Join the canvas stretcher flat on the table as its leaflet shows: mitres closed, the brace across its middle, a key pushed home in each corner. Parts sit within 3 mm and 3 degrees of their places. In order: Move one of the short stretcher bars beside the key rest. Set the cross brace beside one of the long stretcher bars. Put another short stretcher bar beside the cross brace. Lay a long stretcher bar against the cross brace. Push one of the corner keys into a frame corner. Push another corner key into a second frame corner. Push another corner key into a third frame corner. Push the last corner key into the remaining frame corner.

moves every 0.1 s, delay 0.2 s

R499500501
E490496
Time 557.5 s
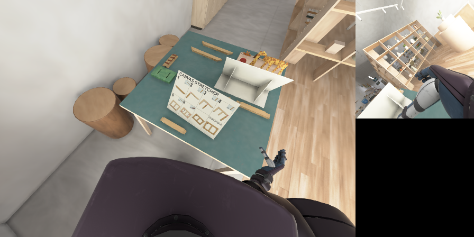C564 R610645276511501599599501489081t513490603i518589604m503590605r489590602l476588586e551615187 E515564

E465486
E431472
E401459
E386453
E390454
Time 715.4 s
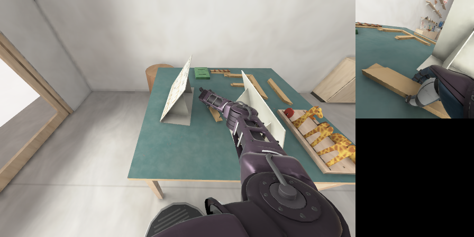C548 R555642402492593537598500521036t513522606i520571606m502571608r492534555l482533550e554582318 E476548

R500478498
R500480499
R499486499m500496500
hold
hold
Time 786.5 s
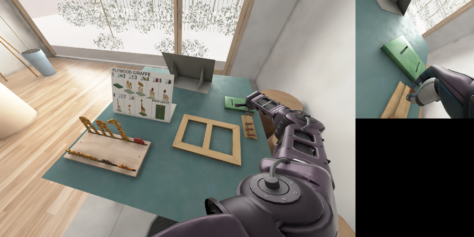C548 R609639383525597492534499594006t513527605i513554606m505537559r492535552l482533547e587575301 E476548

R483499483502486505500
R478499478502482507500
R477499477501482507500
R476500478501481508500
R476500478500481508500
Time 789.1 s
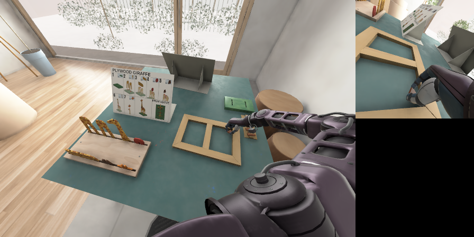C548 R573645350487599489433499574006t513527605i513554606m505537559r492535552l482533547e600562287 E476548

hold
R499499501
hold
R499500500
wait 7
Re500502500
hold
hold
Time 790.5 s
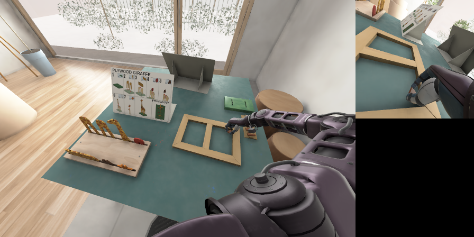C548 R573645350487599489433499574006t513527605i513554606m505537559r492535552l482533547e600562287 E476548

Re499501500
hold
hold
hold
hold
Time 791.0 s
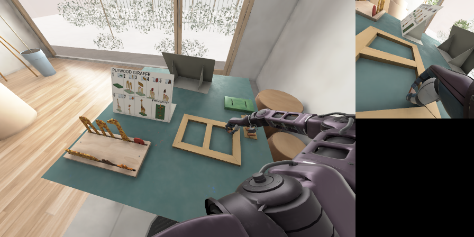C548 R573645350487599489433499574006t513527605i513554606m505537559r492535552l482533547e600562287 E476548

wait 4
R498502500503503494500e501496497
R496504500507506489500e503491496
R495505499510508487500e508506483
R495505499510508487500e504498493
R493504499511510486500e503497494
R490505498515512483500
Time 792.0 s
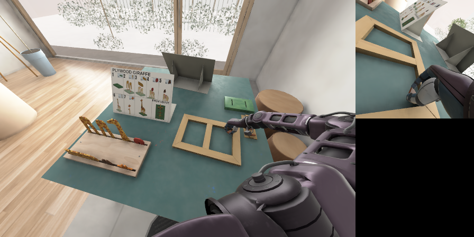C548 R573646351497600496437501577006t513527605i513554606m505537559r492535552l482533547e601560286 E476548

R484512499518512482500
R480509503521511484500e498505504
R480504507522509488500e498506504
R482498511521506493500e498506504
Ri500498500e498503504
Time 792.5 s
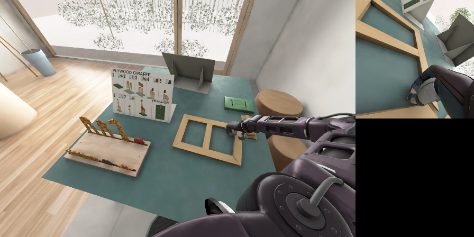C548 R576651348517599499446510583005t513527605i513554606m505537559r492535552l482533547e601560285 E476548

Re498501503
Re500500501
Re500500499
Re500500500
Re500500501
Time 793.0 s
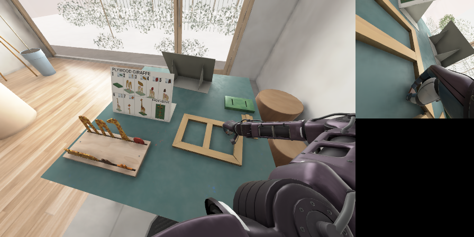C548 R571649352523596516451498587006t513527605i513554606m505537559r492535552l482533547e600560286 E476548

Re500500501
Re500500501
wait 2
R500497500t499506498i501495498
R499490500e500491501
R499482500e499482502
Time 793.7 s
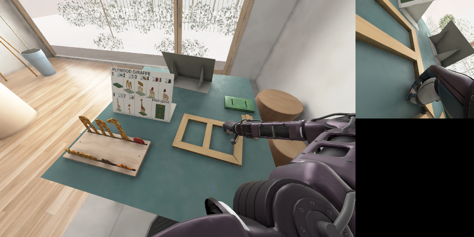C548 R571649352523596515451498587006t513527605i513554606m505537559r492535552l482533547e600560286 E476548

R499476499e499476502
R500477499500500499500e499476502
R500481499e499481501
hold
R499497500
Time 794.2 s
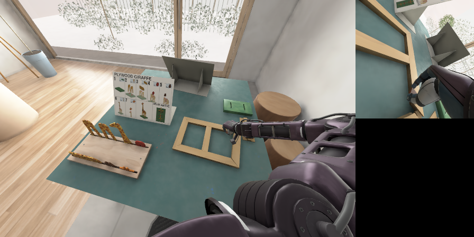C548 R572649352524596516451498587005t512527605i513554605m505537559r492535552l482533547e600561286 E476548

hold
hold
Rt502505499
hold
B501500497
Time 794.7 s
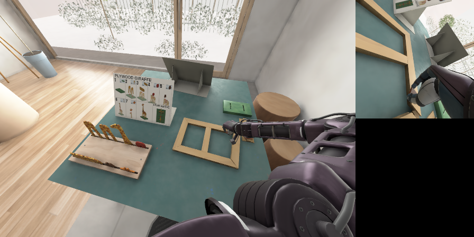C548 R571649352524596515451498587005t512527605i513554605m505537559r492535552l482533547e600560286 E476548

B504501487
B508503473
B512504459
B515505448
B518506437
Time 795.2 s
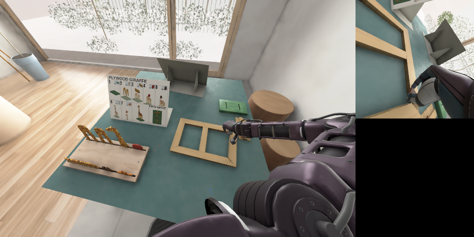C548 R571649352524596515451498587005t513527605i513553605m505537559r492535552l482533547e599560287 E476548

B520507431
B521507427
B521506427
B521506428
B520506433
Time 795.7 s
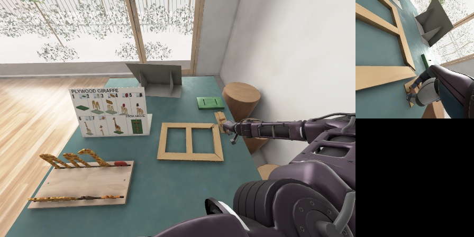C548 R572649352524596515451498587005t513527605i513553605m505537559r492535552l482533547e599560288 E476548

B517506441
B514505452
B510504463
Rt499506498 B506502477
hold
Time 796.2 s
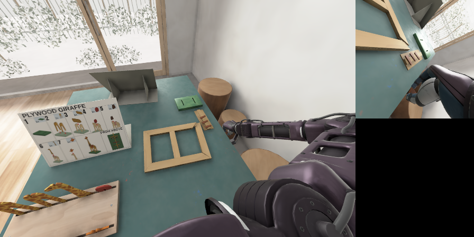C548 R572649352524596515451498587005t513527605i513553605m505537559r492535552l482533547e600560287 E476548

hold
hold
hold
R486494499499500501500
R474489498498501502500t501505499
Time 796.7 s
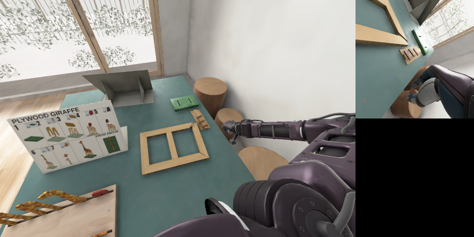C548 R571649352524596515451498587005t512527605i513554605m505537559r492535552l482533547e600560286 E476548

R466487498498501503500
R466489498498501503500
R466492498498501503500
R467497498497501503500
R468502498497501503500
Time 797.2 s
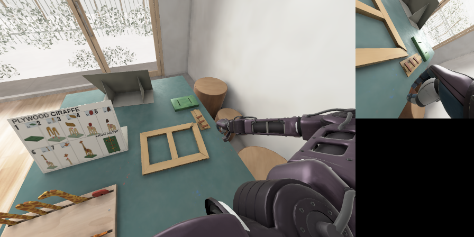C548 R559645351520597513452499588005t512527605i513554605m505537559r492535552l482533547e599559289 E476548

R469505498498501503500
R470507498498501503500
R471507498498500503500
R481505498
hold
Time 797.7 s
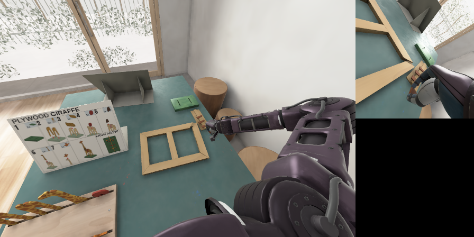C548 R544646350515598508454500589005t512527605i513554605m505537559r492535552l482533547e592558299 E476548

Rt502506499i500496499e507512490
hold
hold
hold
hold
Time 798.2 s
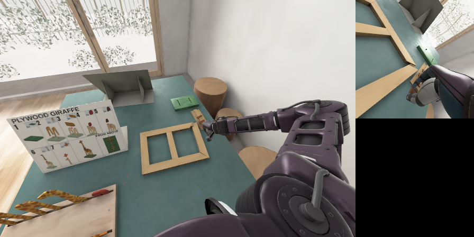C548 R541647350514599507453500589005t513527605i513554605m505537559r492535552l482533547e591561300 E476548

R497507501501500499500
R496515503502501497500
R495519504502501497500
R495518503501500497500
R497516501501500498500
